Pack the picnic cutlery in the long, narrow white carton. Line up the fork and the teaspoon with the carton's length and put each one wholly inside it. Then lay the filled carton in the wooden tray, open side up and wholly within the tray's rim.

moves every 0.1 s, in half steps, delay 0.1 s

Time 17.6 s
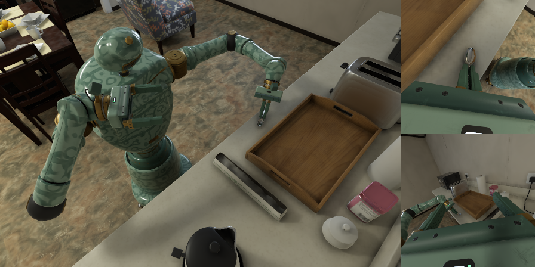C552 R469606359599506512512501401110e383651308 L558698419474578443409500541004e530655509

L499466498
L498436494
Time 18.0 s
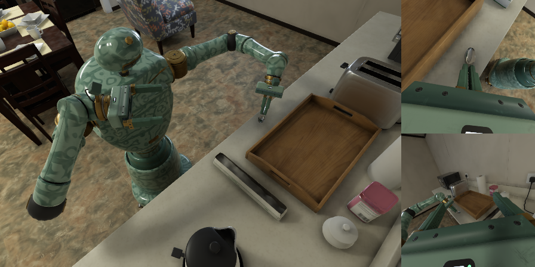C552 R469606359599506512512501401110e383651308 L558689417475578443409500541004e530655509

L484432428498480501500e520478464
L484454413498470501500e522484454
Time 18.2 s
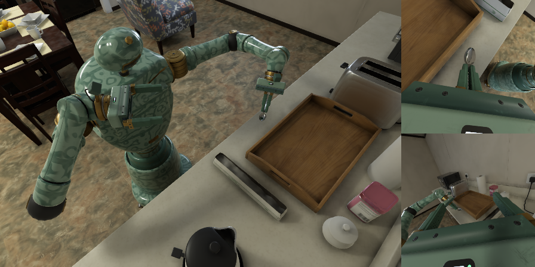C552 R469606359599506512512501401110e383651308 L556680412477578442407500536004e532653506

L483476408498464501500
L483488408499462498500
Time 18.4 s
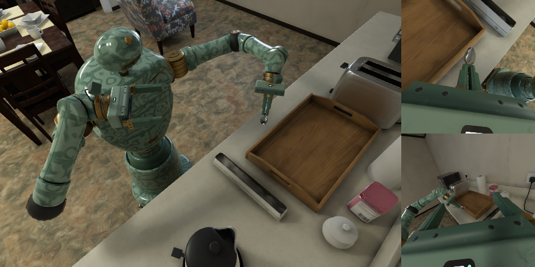C552 R469606359599506512512501401110e383651308 L555677402484578440403499525004e535651501

L483496408499462498500
L483498408498462501500
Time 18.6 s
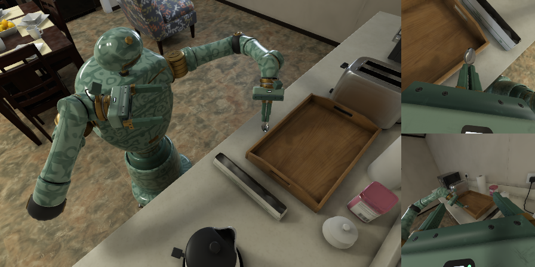C552 R469606359599506512512501401110e383651308 L553676392493579439401500511004e537650496

L483500408498460501500
L483500408497460500500
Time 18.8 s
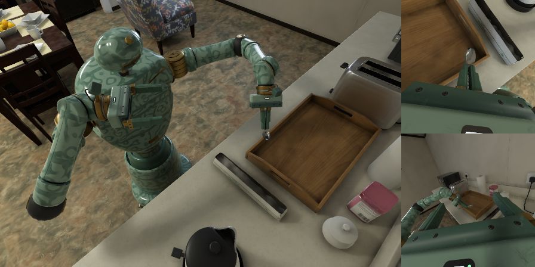C552 R469606359599506512512501401110e383651308 L551676380503579438400499494004e540649485

L483500408499462498500
L484500410500462500500
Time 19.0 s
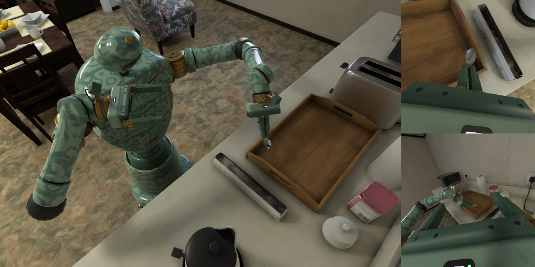C552 R469606359599506512512501401110e383651308 L550676373510578439401500483004e541648480

L483500411500462500500e499476403
L483500411499460498500
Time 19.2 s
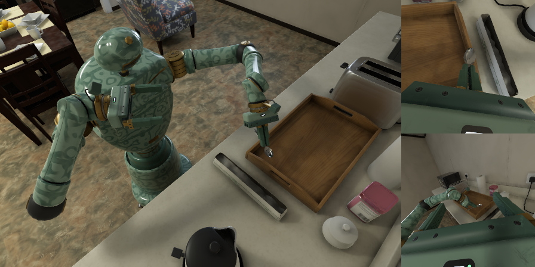C552 R469606359599506512512501401110e383651308 L548676361520579442406500467004e542645465

L483500411499460498500
L483502411500462500500
